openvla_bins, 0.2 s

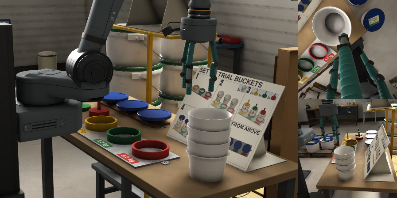R 133 -34 1432, -3 97 24, 56 22 -80, 78. Base. Camera 606, 2 -97 -25

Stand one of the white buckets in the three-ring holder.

148 147 150 128 128 128 155 128 128 128
